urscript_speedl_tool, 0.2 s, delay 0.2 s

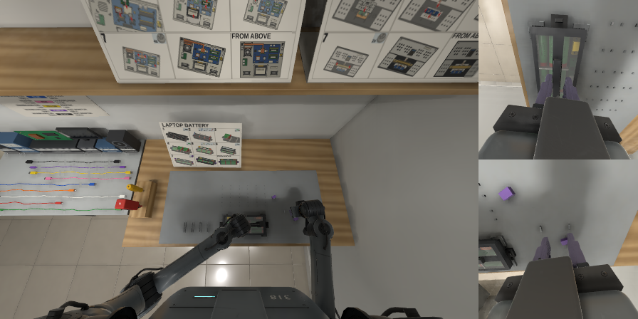R 294 875 45, 0 100 0, 99 0 12, 36. L 4 874 -15, 0 100 0, 13 0 99, 25. Base. Head 0 69. Camera 947, 0 93 36, 100 0 0

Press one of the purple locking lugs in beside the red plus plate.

speedl(in_tool([0.167, -0.114, 0.022, -0.01, -0.01, -0.50]), a=5) # right
rq_move(158) # right
speedl(in_tool([0.257, -0.069, -0.001, 0.01, 0.03, 1.10]), a=5) # left
rq_move(187) # left
set_base([0.000, 0.000, 0.00])
set_head([0.00, 0.00])
